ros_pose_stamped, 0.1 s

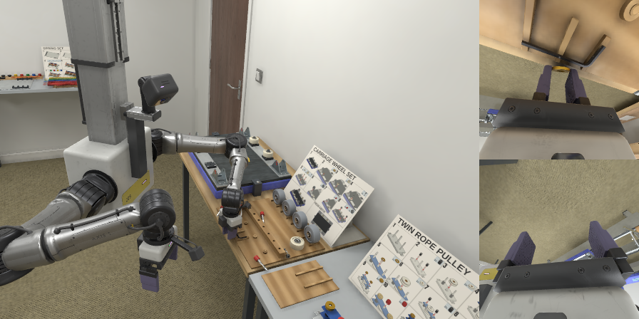R 406 -448 315, 0 0 -100, 0 -100 0, 94. L 454 71 22, 0 0 -100, 74 -67 0, 27. Base. Camera 689 -986 932, -18 87 -46, 97 23 7
right_pose: {position: {x: 0.4064, y: -0.4482, z: 0.3153}, orientation: {x: 1.000, y: 0.000, z: 0.000, w: 0.001}}
right_gripper: {position: 0.0940}
left_pose: {position: {x: 0.4536, y: 0.0707, z: 0.0223}, orientation: {x: 0.913, y: 0.408, z: 0.001, w: 0.001}}
left_gripper: {position: 0.0269}
base: {forward: 0.0000, left: 0.0000, turn_left: 0.000}

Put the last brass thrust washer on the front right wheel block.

right_pose: {position: {x: 0.4064, y: -0.4480, z: 0.3153}, orientation: {x: 1.000, y: 0.000, z: 0.000, w: 0.000}}
left_pose: {position: {x: 0.4460, y: 0.0862, z: 0.0463}, orientation: {x: 0.908, y: 0.420, z: -0.008, w: 0.010}}
left_gripper: {position: 0.0000}
base: {forward: -0.0001, left: 0.0002, turn_left: 0.000}
